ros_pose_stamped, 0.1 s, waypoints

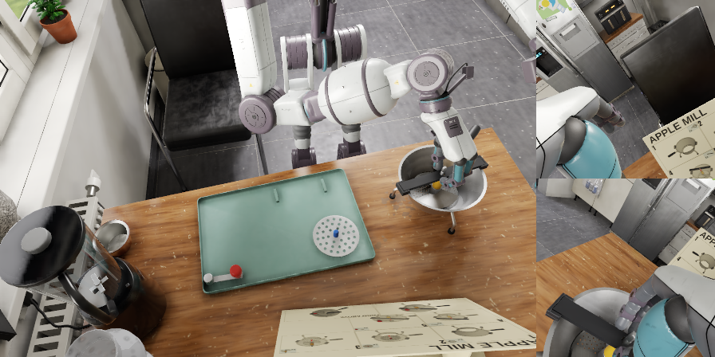R 469 202 899, 2 2 -100, 98 20 2, 22, tips 20 35 153, 33 77 155, 9 77 154. L 770 184 1175, 0 0 -100, -100 0 0, 119, tips 22 14 152, 30 -130 154, 6 -130 154. Camera 962 -180 1645, -59 -5 -81, 8 99 -12
right_pose: {position: {x: 0.4690, y: 0.2019, z: 0.8991}, orientation: {x: 0.632, y: 0.775, z: 0.011, w: 0.001}}
right_gripper: {position: 0.0221}
right_thumb: {thumb_x: 0.0204, thumb_y: 0.0349, thumb_z: 0.1525}
right_index: {index_x: 0.0332, index_y: 0.0773, index_z: 0.1548}
right_middle: {middle_x: 0.0094, middle_y: 0.0775, middle_z: 0.1543}
left_pose: {position: {x: 0.7704, y: 0.1837, z: 1.1747}, orientation: {x: -0.707, y: 0.708, z: 0.000, w: 0.000}}
left_gripper: {position: 0.1190}
left_thumb: {thumb_x: 0.0215, thumb_y: 0.0136, thumb_z: 0.1519}
left_index: {index_x: 0.0299, index_y: -0.1296, index_z: 0.1536}
left_middle: {middle_x: 0.0058, middle_y: -0.1301, middle_z: 0.1545}

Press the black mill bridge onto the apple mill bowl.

right_pose: {position: {x: 0.4751, y: 0.1769, z: 0.9416}, orientation: {x: 0.628, y: 0.778, z: 0.010, w: 0.001}}
right_gripper: {position: 0.0337}
right_thumb: {thumb_x: 0.0204, thumb_y: 0.0281, thumb_z: 0.1521}
right_index: {index_x: 0.0327, index_y: 0.0857, index_z: 0.1541}
right_middle: {middle_x: 0.0093, middle_y: 0.0856, middle_z: 0.1536}
left_pose: {position: {x: 0.7699, y: 0.1834, z: 1.1756}, orientation: {x: -0.707, y: 0.707, z: -0.003, w: 0.000}}
